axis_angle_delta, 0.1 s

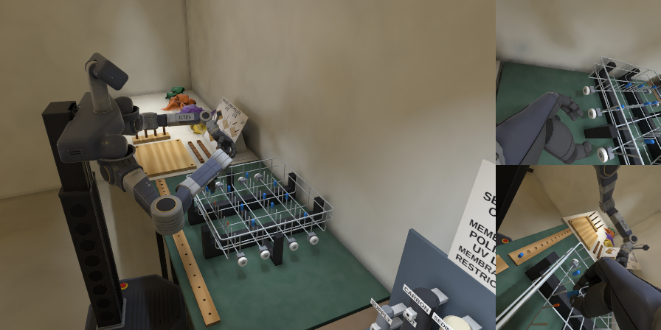R 409 -110 204, 16 16 -97, -36 93 9, 0, tips 15 36 124, 16 57 125, 6 45 63, -10 43 56, -22 42 51. L 537 251 172, -16 -87 -47, -90 -6 43, 46, tips 14 -16 124, 23 -77 125, 6 -78 125, -10 -40 66, -22 -39 59. Base. Camera 264 -1349 986, 21 85 -48, 97 -23 0

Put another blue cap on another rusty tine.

right position: 1.2 -0.6 -1.9; rotation: -0.69 -0.41 -0.60 0.7; thumb: 0.1 0.9 -0.3; index: 0.1 -0.9 -0.3; middle: 0.0 0.0 0.0; ring: 0.0 -0.1 0.0; little: 0.0 0.0 0.0
left position: 0.0 0.0 0.0; gripper: 4.6; thumb: 0.0 0.0 0.0; index: 0.0 0.0 0.0; middle: 0.0 0.0 0.0; ring: 0.0 0.0 0.0; little: 0.0 0.0 0.0
